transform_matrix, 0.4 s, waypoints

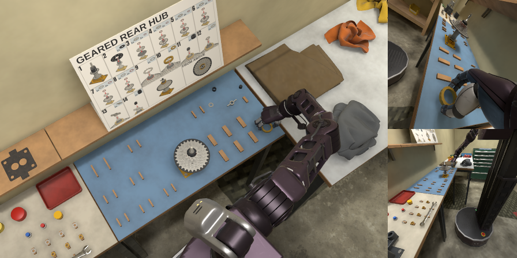R 301 -508 834, 0 0 -100, 62 78 0, 37, tips 13 15 104, 20 64 105, 5 64 105, -8 35 47, -18 35 43. Base. Camera 14 114 2256, 30 -26 -92, -67 -74 -1
matrix: -0.782 0.623 0.003 0.301 0.623 0.782 0.000 -0.508 -0.002 0.002 -1.000 0.834; gripper: 0.037; thumb: 0.013 0.015 0.104; index: 0.020 0.064 0.105; middle: 0.005 0.064 0.105; ring: -0.008 0.035 0.047; little: -0.018 0.035 0.043
base: 0.000 0.000 0.000

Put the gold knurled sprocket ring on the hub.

matrix: -0.900 0.436 -0.004 0.338 0.436 0.900 0.003 -0.382 0.005 0.001 -1.000 0.938; gripper: 0.022; thumb: 0.014 0.027 0.102; index: 0.019 0.058 0.104; middle: 0.005 0.059 0.104; ring: -0.008 0.036 0.047
